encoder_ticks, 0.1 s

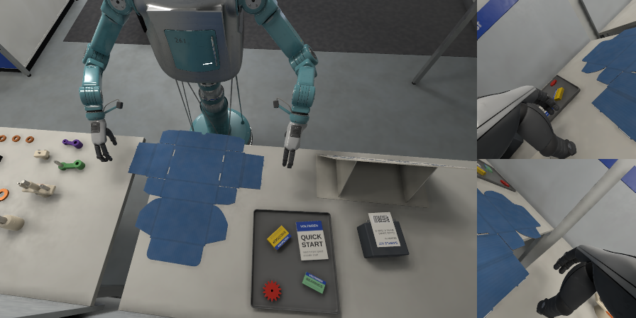R joints 18 43 -16 110 30 -61 23, 521 -316 919, 18 2 -98, 98 7 18, 66, tips 15 6 124, 21 87 126, 4 89 125. L joints 22 43 -2 102 44 -68 5, 533 385 961, 14 -3 -99, -98 10 -14, 66, tips 15 -6 124, 21 -87 125, 4 -88 125. Torso joints 351. Base. Camera 965 271 1791, -44 -7 -90, -7 100 -5
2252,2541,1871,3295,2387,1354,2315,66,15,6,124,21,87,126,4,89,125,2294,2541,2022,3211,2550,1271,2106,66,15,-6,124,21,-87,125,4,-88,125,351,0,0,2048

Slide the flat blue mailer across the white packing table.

2300,2446,1817,3211,2293,1434,2301,44,15,20,124,21,76,126,4,77,125,2339,2477,1961,3149,2508,1344,2071,50,15,-13,124,21,-82,125,4,-77,125,350,0,0,2048
